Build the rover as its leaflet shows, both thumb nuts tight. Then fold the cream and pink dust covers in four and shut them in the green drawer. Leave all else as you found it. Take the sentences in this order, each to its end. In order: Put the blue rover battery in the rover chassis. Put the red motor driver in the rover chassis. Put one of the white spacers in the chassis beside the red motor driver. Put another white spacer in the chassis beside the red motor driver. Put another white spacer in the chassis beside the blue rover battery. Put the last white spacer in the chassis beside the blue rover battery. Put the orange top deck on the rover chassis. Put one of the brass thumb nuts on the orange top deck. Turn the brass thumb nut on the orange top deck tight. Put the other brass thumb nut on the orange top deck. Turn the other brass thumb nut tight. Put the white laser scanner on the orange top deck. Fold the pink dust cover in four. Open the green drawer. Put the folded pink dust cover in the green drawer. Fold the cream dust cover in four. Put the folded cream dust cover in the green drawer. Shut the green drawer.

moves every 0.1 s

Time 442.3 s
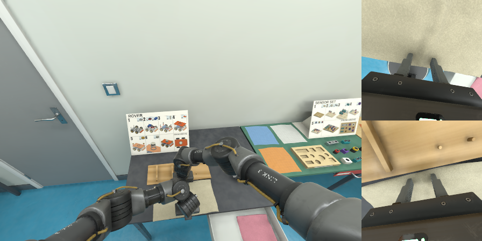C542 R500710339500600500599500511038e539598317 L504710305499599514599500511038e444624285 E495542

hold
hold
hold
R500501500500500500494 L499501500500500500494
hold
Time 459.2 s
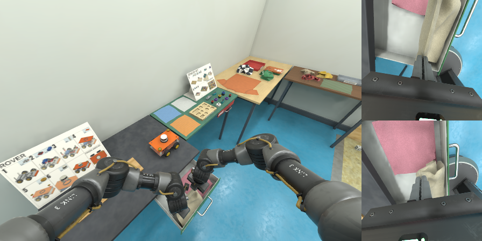C542 R518706333492599507574510433002e570596320 L495705308502599517574510433002e439606303 E495542

hold
hold
hold
hold
R501497499 L500497500
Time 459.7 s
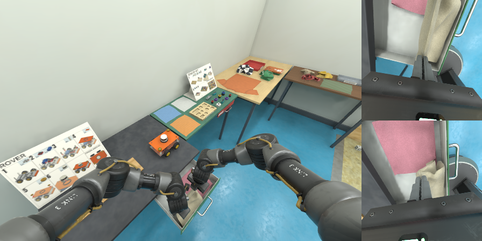C542 R518705333492599507574510433002e570596320 L495705308502599517573510432002e439606303 E495542

R501493499 L501493499500500499500
R502488498499501499500 L502488498499500498500e497492505
R502484497498500498500 L503484497498500498500
R503481497497500497500 L503481497498500498500
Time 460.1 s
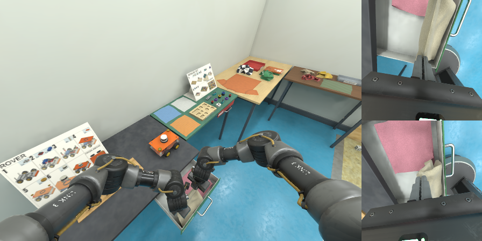C542 R519700332494600505574508433002e571594322 L496700307504599515573507432002e438604305 E495542

R503479497497500497500 L503479496497500498500
R503478497498500497500 L503479497497500498500
R504479496498500497500 L503480496498500498500
R505480496498500498500 L504480496498500498500
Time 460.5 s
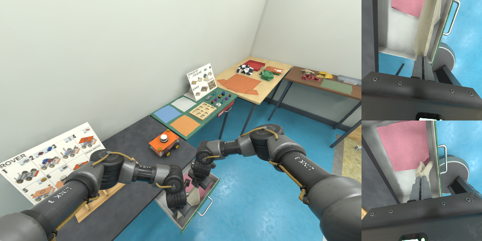C542 R520692331498600502574503433002e572588324 L497692306508599512574503432002e436601307 E495542

R505480495498500498500 L504479496498500498500
R506480495498500498500e504485506 L506480494e502489507
R507481494e506485505 L507481493499500499500
R508482493 L508482492
